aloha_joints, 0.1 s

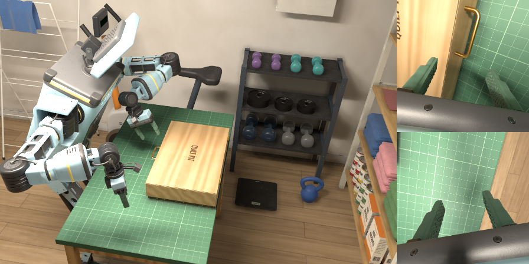R joints 109 95 -76 124 89 -85 5, 383 -460 183, 22 1 -98, 41 -91 9, 60. L joints 124 11 -100 134 -112 93 34, 349 15 144, 47 0 -88, -88 0 -47, 77. Torso joints 426. Base. Camera 796 -1520 1280, -11 81 -57, 98 17 4
[2.169, 0.187, -1.740, 2.338, -1.955, 1.630, 0.599, 0.70, 1.900, 1.661, -1.327, 2.170, 1.559, -1.491, 0.082, 0.55, 0.426, 0.000, 0.000, 0.000]

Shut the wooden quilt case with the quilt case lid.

[2.194, 0.346, -1.663, 2.326, -1.804, 1.582, 0.419, 0.87, 1.901, 1.660, -1.326, 2.171, 1.558, -1.492, 0.083, 0.55, 0.426, 0.000, 0.000, 0.000]
